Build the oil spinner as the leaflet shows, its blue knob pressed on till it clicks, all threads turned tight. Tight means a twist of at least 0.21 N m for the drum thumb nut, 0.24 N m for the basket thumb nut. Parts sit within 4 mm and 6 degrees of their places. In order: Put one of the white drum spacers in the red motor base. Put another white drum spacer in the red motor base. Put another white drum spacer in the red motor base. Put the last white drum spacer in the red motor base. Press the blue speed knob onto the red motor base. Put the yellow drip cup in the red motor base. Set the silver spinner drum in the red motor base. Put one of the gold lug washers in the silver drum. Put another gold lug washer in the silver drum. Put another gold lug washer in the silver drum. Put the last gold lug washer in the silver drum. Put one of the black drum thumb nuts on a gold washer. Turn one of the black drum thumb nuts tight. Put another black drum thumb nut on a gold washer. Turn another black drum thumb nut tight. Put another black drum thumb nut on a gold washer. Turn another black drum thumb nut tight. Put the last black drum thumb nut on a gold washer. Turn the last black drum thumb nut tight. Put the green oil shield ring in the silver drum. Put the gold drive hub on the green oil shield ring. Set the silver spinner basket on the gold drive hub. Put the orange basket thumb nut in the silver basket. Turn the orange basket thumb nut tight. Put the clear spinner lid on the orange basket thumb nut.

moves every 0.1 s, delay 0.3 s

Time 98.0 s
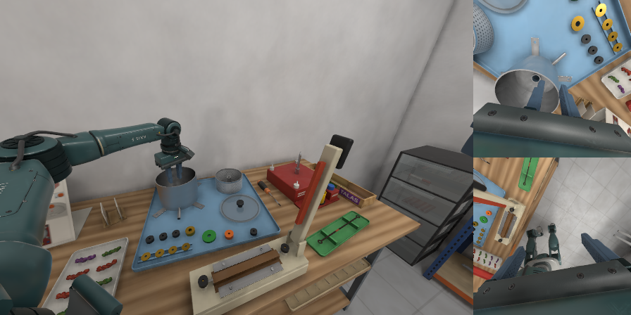C525 R577520286500600500590500457110e600488217 L436590387490599508437500422030e402535319 E525525

L460498508496490494500
L458501508496490493500
L470510505497492495500
L487517502
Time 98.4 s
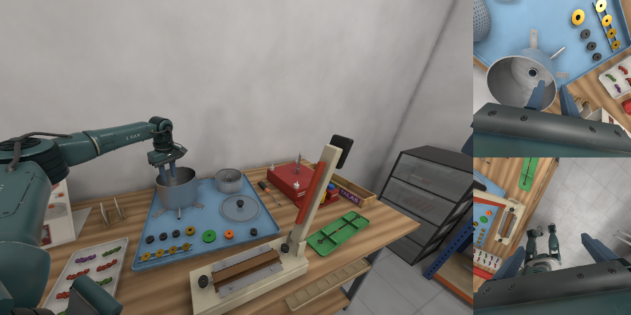C525 R577520286500600500590500457110e600488217 L428589389494600505443500418030e401535318 E525525

L496513501500499500500
hold
hold
hold
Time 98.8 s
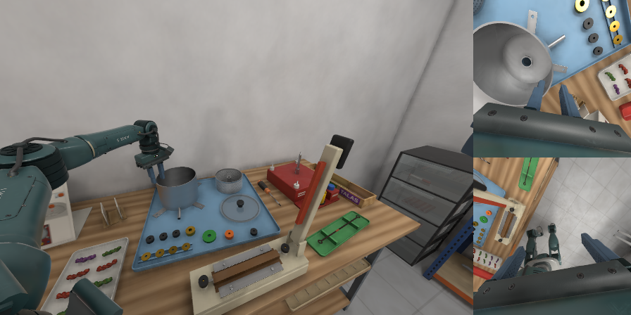C525 R577520286500600500590500457110e601488217 L417594391500600500451500413030e400538318 E525525

hold
hold
L501500501
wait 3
L500513500499500500500
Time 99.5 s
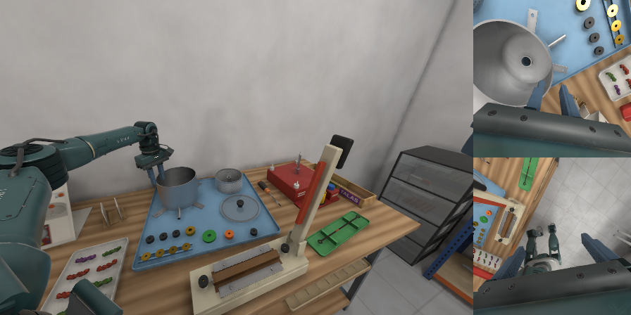C525 R577520286500600500590500457110e601488217 L417594392500600501451500413030e400538318 E525525

L500525500
L499531500
L499530500
L500527500
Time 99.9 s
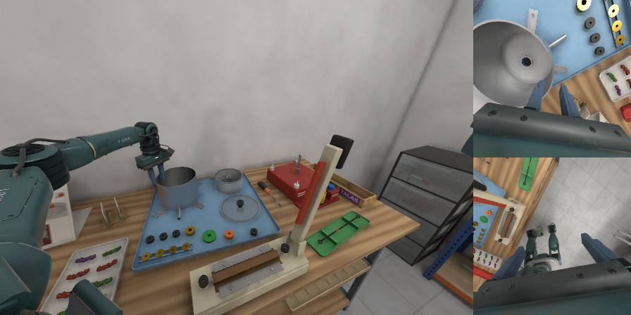C525 R577520286500600501590500457110e600488218 L417596392500600500451500413030e401539318 E525525

L500522500500501500470
L500512500
L500504500
hold
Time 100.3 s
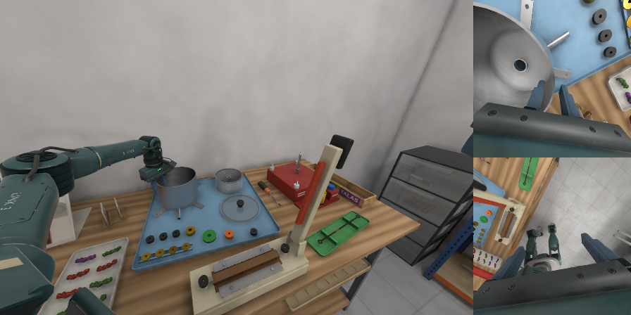C525 R577520286500600500590500457110e601488217 L417610392500600499451500413030e401544319 E525525

hold
hold
L500497500
L501485500
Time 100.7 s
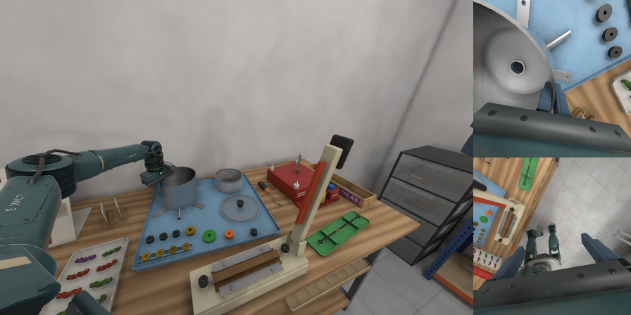C525 R577520286500600500590500457110e600488217 L417612392500600499451500413002e401544319 E525525

L504471500499498500500e502487501
L519460502502494499500
L534454502503490499500
L543456502502488499500
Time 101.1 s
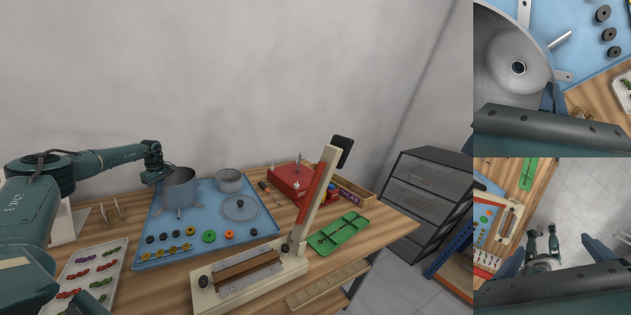C526 R577520286500600500590500457110e601488217 L417609391499600497451497413002e402542319 E525525

L548460503502486499500
L549462502502485499500
L549461502502486498500
L544465502502487499500
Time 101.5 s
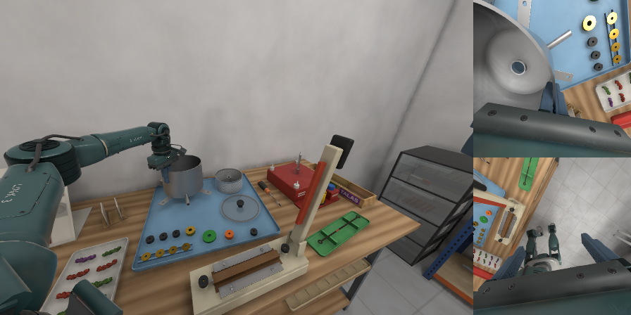C525 R577520286500600500590500457110e601488217 L432591392499600498466498406002e408535323 E525525

L540469502502488499500
L531475502502491499500
L521482501502494499500
L511489501
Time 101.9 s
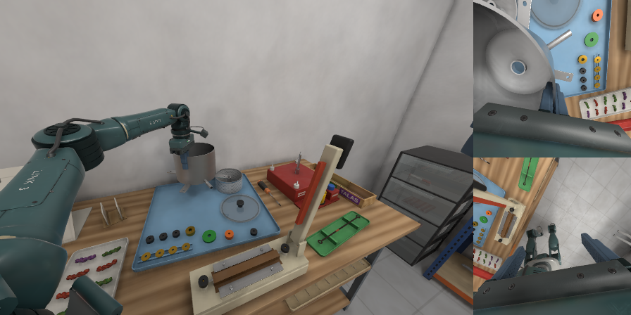C525 R577520286500600500590500457110e601488217 L452576392500600498488498401002e420528327 E525525

hold
hold
L500498500502500500500
hold
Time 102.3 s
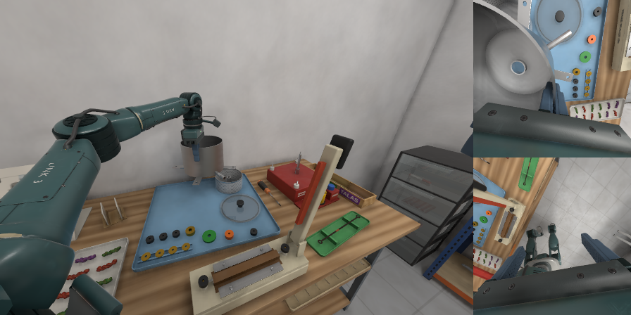C525 R577520286500600500590500457110e600488217 L460570393501600498496498400002e424527328 E525525

L500497500503500500500e498496499
R500495499e500496500 L500493501e499491498
R500487499e500487500 L500485501e500485500
R500480499e500481500 L501478500e500480500
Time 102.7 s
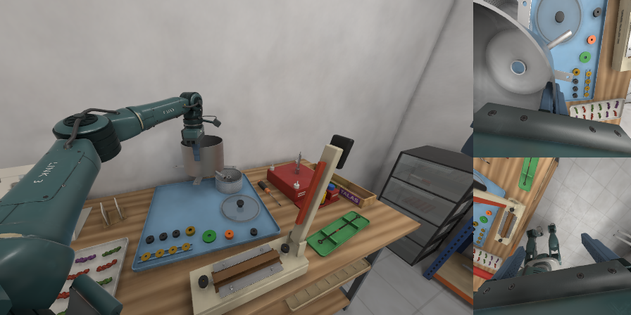C525 R577520286500600500590500457110e600488217 L460570392501600499496499400002e424526328 E525525

R500476499e499480501 L500473500e501478500
R500478499e499480501 L500475500e500479500
R500482499e500481500 L500479500e499481500
R500482500e501481500 L500481500e499482500
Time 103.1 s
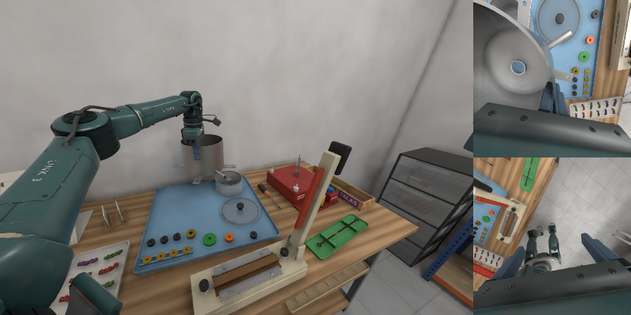C525 R577518286500600501590500457110e600487218 L460568393501600499496499400002e425525328 E525525

R500482500e501481500 L500480500e499481500
R500482499e501481500 L500480500e499480500
R500487499e502482499 L500484500e498482500
R501494499e502489499 L500491500e496490501
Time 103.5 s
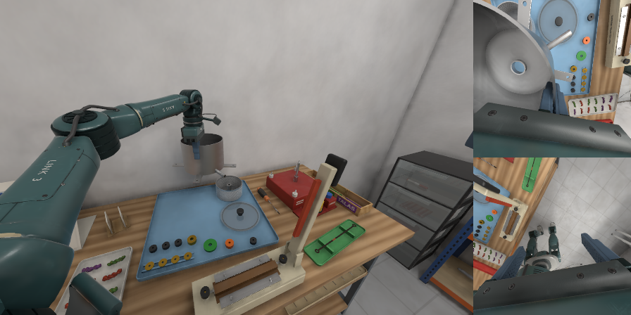C525 R577518286500600500590500457110e600488218 L460568393501600499496499400002e425526328 E525525

Le498497500
hold
hold
hold
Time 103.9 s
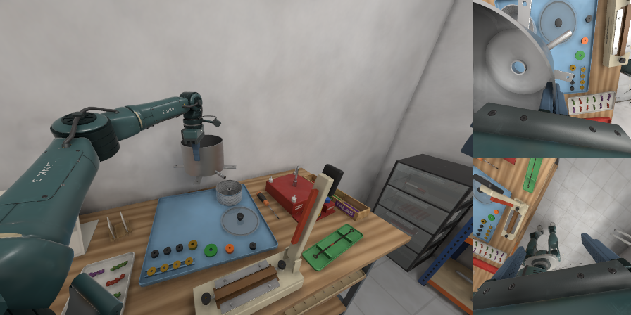C525 R577520286500600500590500457110e601488217 L460570393501600499496499400002e424526328 E525525

B501499499
B506495494
B515488485
B524480476
B531473469
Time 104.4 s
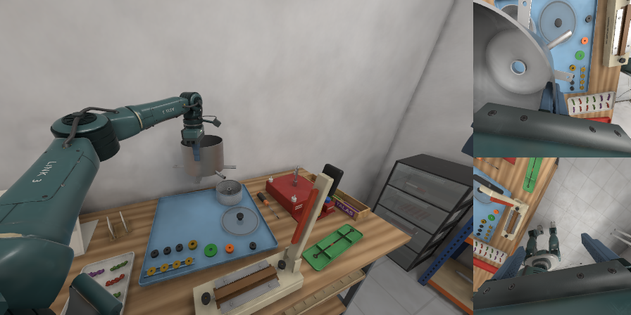C525 R577520286500600500590500457110e602488217 L460570393501600499496499400002e425526329 E525525

R503501500 B534470466
B532471466
B528475471
B521482478
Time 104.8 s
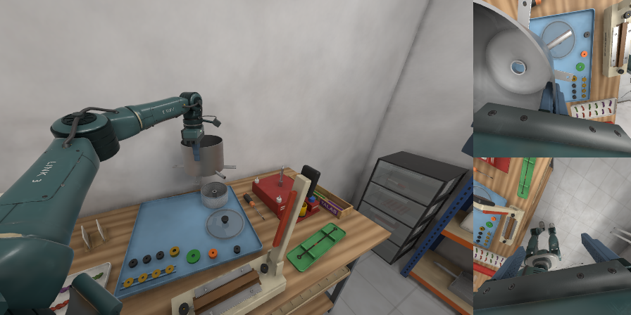C525 R577520286500600500590500457110e601488217 L461570393501600499496499400002e424526328 E525525

B511491488
B506496494
B513493488
B526484476
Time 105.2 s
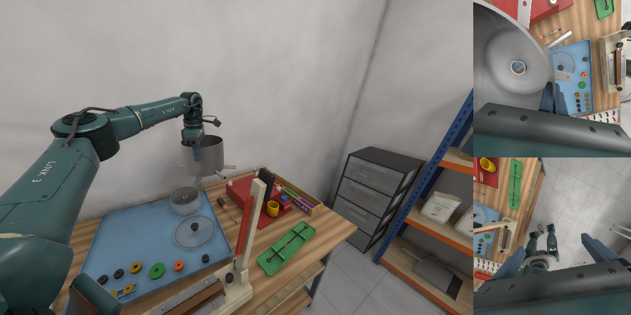C526 R577520286500600500590500457110e600488217 L460570392500600499495499400002e423526328 E525525

B538477466
B543473461
B542474462
B535478469
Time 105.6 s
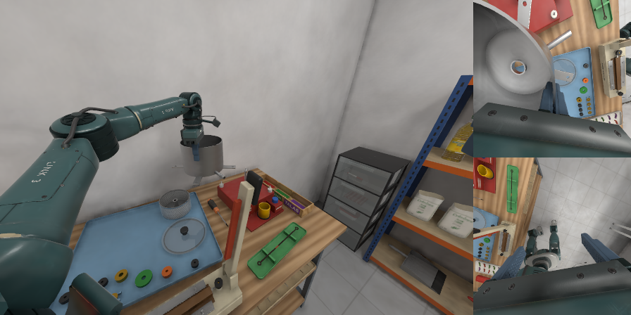C525 R577519286501600501590500457110e602488218 L460570393502600499496499400002e426526329 E525525

B522486480
B508495492
hold
hold
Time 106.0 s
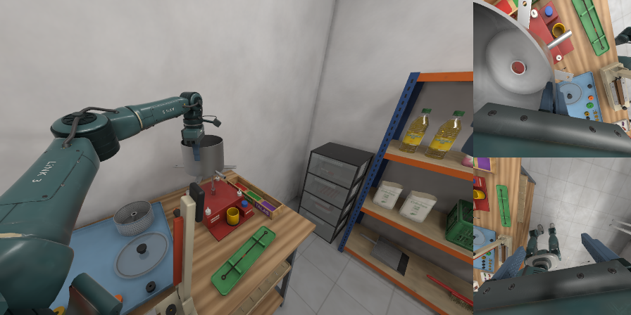C526 R577520286500600500590500457110e601487217 L460570392500600499495499400002e425526328 E525525

hold
hold
hold
hold
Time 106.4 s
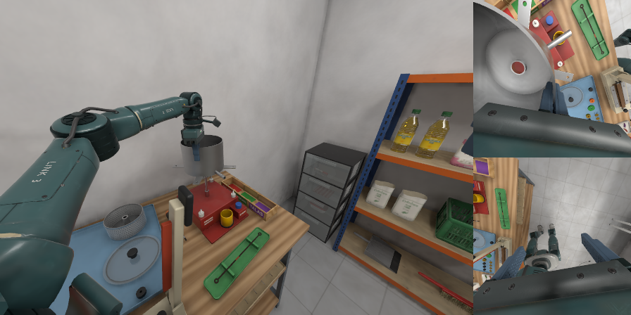C525 R577520286500600501590500457110e601488218 L460570393501600499496499400002e425526328 E525525

L499499499
L501507500502499500500
L501514502502498500500
L500510502
